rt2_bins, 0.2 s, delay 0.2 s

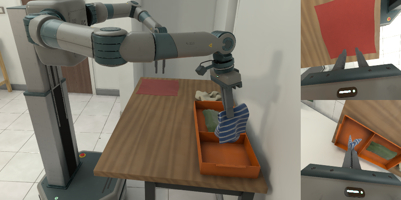R 814 -360 204, 24 0 -97, -34 94 -8, 3. L 487 389 81, 0 -5 -100, -100 0 0, 36. Base. Camera 639 -1117 625, -13 88 -45, 99 14 -1

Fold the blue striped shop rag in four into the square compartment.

0 128 129 129 133 128 105 254 128 128 128 128 128 128 183 128 128 128
